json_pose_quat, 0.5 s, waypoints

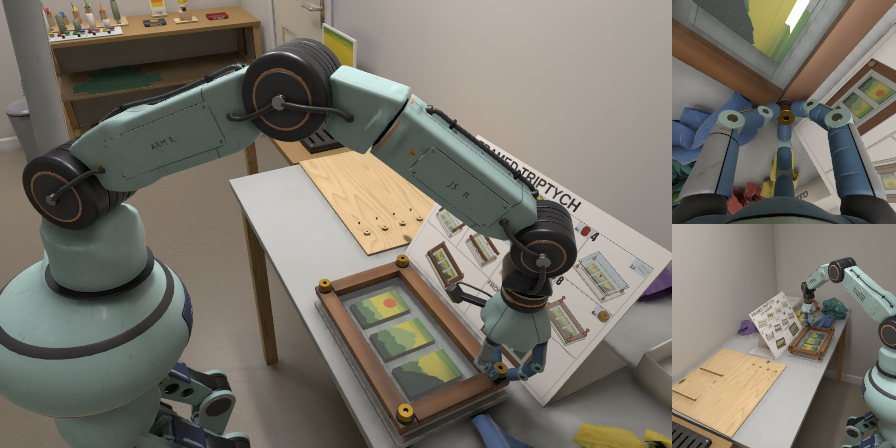R 477 -411 875, 0 0 -100, 100 7 0, 15, tips 0 -13 146, 16 8 146, -14 8 146. Base. Camera 63 -712 1478, 34 73 -59, 91 -42 -1
{"arm": {"position": [0.477, -0.411, 0.875], "rotation": [0.000, -0.680, -0.733, 0.002], "gripper": 0.015, "thumb": [0.000, -0.013, 0.146], "index": [0.016, 0.008, 0.146], "middle": [-0.014, 0.008, 0.146]}, "base": [0.000, 0.000, 0.000]}

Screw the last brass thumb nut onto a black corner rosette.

{"arm": {"position": [0.478, -0.408, 0.876], "rotation": [0.001, -0.964, -0.267, 0.002], "gripper": 0.001, "thumb": [0.000, -0.002, 0.141], "index": [-0.001, 0.000, 0.138], "middle": [0.002, -0.001, 0.138]}, "base": [0.001, 0.000, 0.000]}
